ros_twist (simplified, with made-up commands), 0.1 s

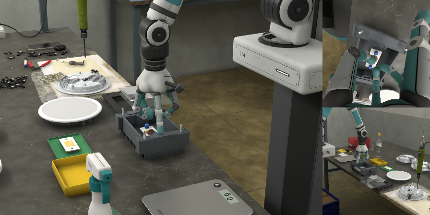R 455 -53 93, 0 0 -100, 79 -61 0, 16, tips 0 -16 132, 110 -36 132, 9 13 133, -10 13 133, -113 -37 129. Camera 1080 1187 716, -42 -82 -39, -89 46 0

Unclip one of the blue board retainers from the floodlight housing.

twist: {linear: {x: 0.000, y: -0.001, z: -0.028}, angular: {x: 0.00, y: 0.00, z: 0.00}}
gripper: {position: 0.016}
thumb: {thumb_x: 0.000, thumb_y: 0.000, thumb_z: 0.000}
index: {index_x: 0.000, index_y: 0.000, index_z: 0.000}
middle: {middle_x: 0.000, middle_y: 0.000, middle_z: 0.000}
ring: {ring_x: 0.000, ring_y: 0.000, ring_z: 0.000}
little: {little_x: 0.000, little_y: 0.000, little_z: 0.000}
